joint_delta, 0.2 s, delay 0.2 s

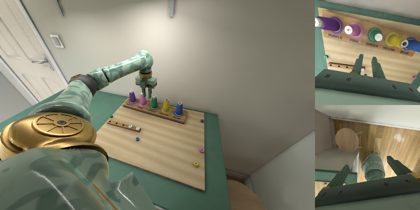R joints 105 74 -87 125 -124 119 -128, 388 -326 220, -1 0 -100, -65 -76 1, 110. L joints 63 73 -45 88 122 -124 79, 462 518 167, 1 1 -100, 44 -90 -1, 26. Torso joints 299. Base. Head 48 39. Camera 138 64 546, 52 58 -63, 74 -67 0

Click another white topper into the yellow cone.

L370724470732498746446500 B500500500 E499500
